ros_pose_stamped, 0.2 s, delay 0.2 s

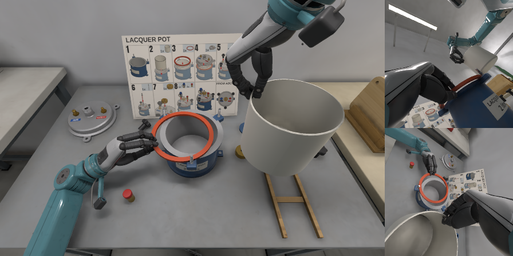R 448 -119 1068, -4 -35 -94, 59 75 -30, 0, tips 15 41 125, 21 53 125, 4 54 124. L 445 107 891, 40 -88 -26, -10 24 -97, 4, tips 15 -36 125, 21 -55 125, 4 -55 126. Base. Head 0 50. Camera 177 0 1282, 64 0 -77, 0 -100 0
right_pose: {position: {x: 0.4477, y: -0.1190, z: 1.0677}, orientation: {x: 0.310, y: 0.934, z: -0.175, w: 0.035}}
right_gripper: {position: 0.0000}
right_thumb: {thumb_x: 0.0146, thumb_y: 0.0415, thumb_z: 0.1245}
right_index: {index_x: 0.0211, index_y: 0.0532, index_z: 0.1250}
right_middle: {middle_x: 0.0039, middle_y: 0.0542, middle_z: 0.1244}
left_pose: {position: {x: 0.4448, y: 0.1071, z: 0.8912}, orientation: {x: -0.168, y: 0.775, z: -0.595, w: 0.132}}
left_gripper: {position: 0.0039}
left_thumb: {thumb_x: 0.0149, thumb_y: -0.0356, thumb_z: 0.1246}
left_index: {index_x: 0.0208, index_y: -0.0546, index_z: 0.1252}
left_middle: {middle_x: 0.0039, middle_y: -0.0546, middle_z: 0.1256}
base: {forward: 0.0000, left: 0.0000, turn_left: 0.000}
head: {pan: -0.002, tilt: 0.872}

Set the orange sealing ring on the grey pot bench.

right_pose: {position: {x: 0.4477, y: -0.1190, z: 1.0680}, orientation: {x: 0.310, y: 0.934, z: -0.176, w: 0.034}}
right_thumb: {thumb_x: 0.0178, thumb_y: 0.0703, thumb_z: 0.1106}
right_index: {index_x: 0.0196, index_y: 0.0361, index_z: 0.1170}
right_middle: {middle_x: 0.0040, middle_y: 0.0465, middle_z: 0.1201}
left_pose: {position: {x: 0.4448, y: 0.1070, z: 0.8909}, orientation: {x: -0.168, y: 0.775, z: -0.595, w: 0.131}}
left_gripper: {position: 0.0119}
left_thumb: {thumb_x: 0.0148, thumb_y: -0.0312, thumb_z: 0.1248}
left_index: {index_x: 0.0207, index_y: -0.0594, index_z: 0.1254}
left_middle: {middle_x: 0.0039, middle_y: -0.0596, middle_z: 0.1257}
head: {pan: -0.002, tilt: 0.874}
